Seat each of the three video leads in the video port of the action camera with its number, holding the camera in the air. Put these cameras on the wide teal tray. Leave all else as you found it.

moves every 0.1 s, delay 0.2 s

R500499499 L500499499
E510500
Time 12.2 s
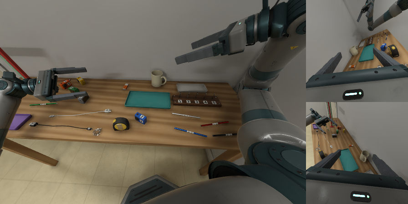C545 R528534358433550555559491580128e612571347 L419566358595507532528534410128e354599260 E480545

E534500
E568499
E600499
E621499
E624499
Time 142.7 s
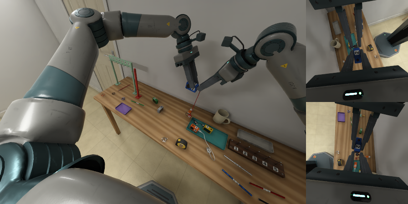C545 R556576358469586540570492571021e630566287 L551577362539587468430505429025e441516365 E525545

R505483491
R513473483 L503493496
R523467474500501500500e523471479 L508483493500499500500
R533478468500503500500e531478467 L515473489500497500500
R541499465499505501500e535495456 L522469485500496501500
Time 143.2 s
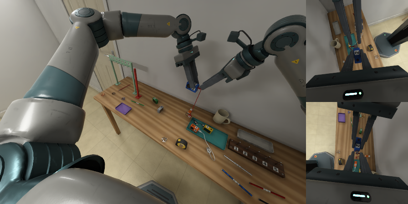C545 R559571355469586540570492571021e631564286 L551576362539587468430505429025e442516364 E525545

R543522465499506502500 L528475482500495501500
R543537469498506502500 L534486480499495500500
R541547472498506502500 L539500478499495500500
R540549474498507502500 L544511475499495500500
R539550474498507502500 L548519473499495500500e546501494
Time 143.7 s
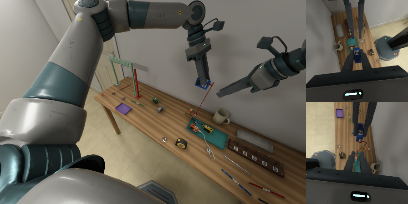C545 R575575343470586541575494566021e644563269 L562567356540587470434504425025e449509363 E525545

R539550473498507501500 L551523470499495500500e550504493
R538550473499506501500e513530442 L553524469499495499500
R539550474499506501500e510528441 L554525469500495499500
R539550474499507502500 L554527472500494500500
R538550475498507502500 L554529475500494500500
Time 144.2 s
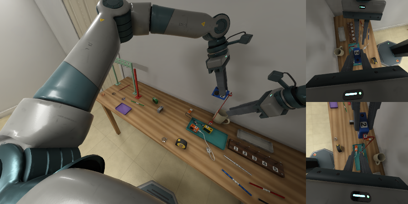C545 R591595332472586542581498559021e652575245 L582575345541587471439502421025e467509360 E525545

R535545476498506501500 L553533479499494500500
R529538480499505501500 L552537483499495499500
R520526486 L549541490499495499500
R510514492 L546545496500495499500
L543546503500494499500
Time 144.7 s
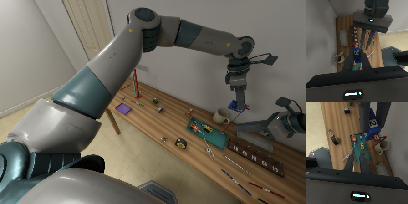C545 R605614323473586543586501552021e655582222 L604589336542587473445501416025e489516355 E525545

L540546509500494500500
L537546515500495500500
L533547519
L528551521500498499500
L522557522
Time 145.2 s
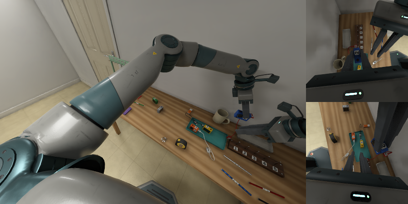C545 R607617322474586543586501551021e655583218 L622608339544587475451500413025e507531349 E525545

L513561519
L503562513
L491560504e504537495
L479557492e490527508
L469554482
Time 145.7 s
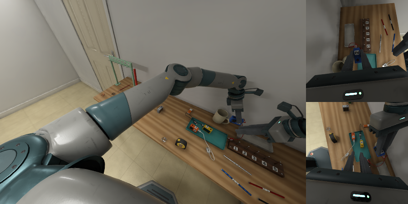C545 R607617322474586543586501551021e655583218 L629632346544586475452500412025e518553341 E525545

L461551474
L460549472
L465547474
L474543480
L484537487
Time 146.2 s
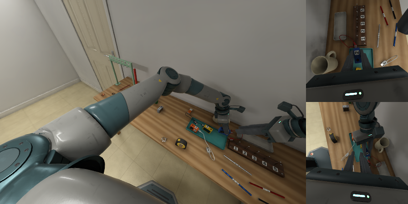C545 R607616322474586543586501551021e655583218 L617653338545586476452501412025e510559348 E525545

L491528494
L495520497
L497512499500500500511
hold
hold
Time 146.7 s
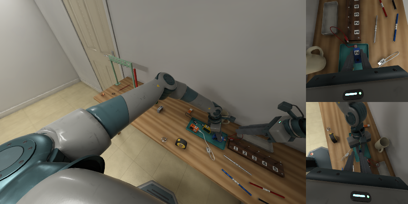C545 R607617322474586543586501551021e655583218 L612667334545586476452500412025e507567349 E525545

L499499499
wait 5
L498498500
L498497500
R498499500
hold
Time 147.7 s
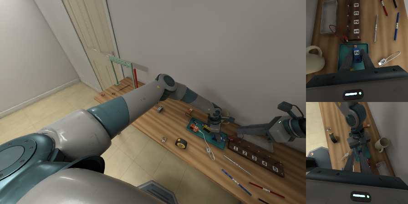C545 R607616322474586543586501551021e655583218 L612668334544586476452500412036e507568349 E525545

hold
hold
L493489502
L488477505
L482462509
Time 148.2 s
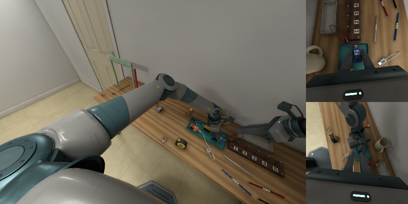C545 R607617322474586543586501551021e655583218 L612668334544586476452500412036e507568349 E525545

R498498499 L478452509
L477446511e479454517
L477443510e478454515
L479441509e476456513
L480442509500500501524
